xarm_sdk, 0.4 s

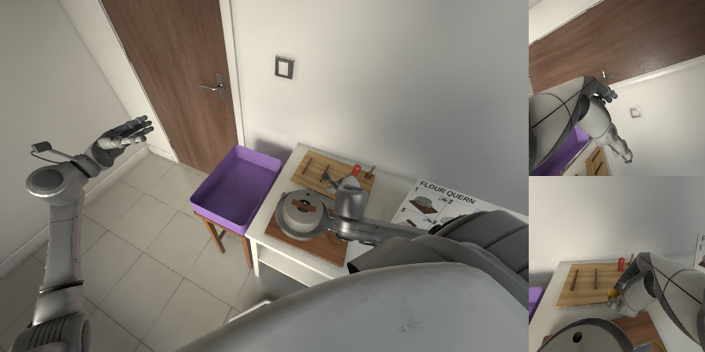R 422 -445 177, 49 7 -87, 20 -98 4, 7, tips 16 34 134, 17 67 135, 7 48 67, -11 46 60. L 676 95 445, 0 -99 17, -96 5 29, 104, tips 9 10 133, 25 -112 135, 7 -113 135, -11 -113 131. Camera 123 -32 814, 56 -25 -79, -41 -91 0
right.set_servo_cartesian([422.1, -445.3, 176.9, 177.3, -29.6, 13.1])
right.set_gripper_position(59)
right.move_thumb(15.9, 34.3, 133.8)
right.move_index(16.6, 66.8, 135.2)
right.move_middle(7.1, 48.5, 67.4)
right.move_ring(-10.9, 46.3, 59.9)
left.set_servo_cartesian([675.6, 94.9, 445.1, 58.9, -70.5, 29.3])
left.set_gripper_position(850)
left.move_thumb(8.8, 9.9, 133.1)
left.move_index(24.9, -112.5, 134.8)
left.move_middle(6.5, -112.5, 135.3)
left.move_ring(-11.3, -113.2, 131.3)

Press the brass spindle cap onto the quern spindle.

right.set_servo_cartesian([409.3, -353.3, 209.3, 177.8, -30.2, 25.7])
right.set_gripper_position(0)
right.move_thumb(19.2, 67.8, 119.0)
right.move_index(23.3, 33.5, 118.6)
right.move_middle(7.0, 48.5, 67.9)
right.move_ring(-10.9, 46.1, 60.2)
left.set_servo_cartesian([675.7, 95.1, 445.1, 59.0, -70.5, 29.3])
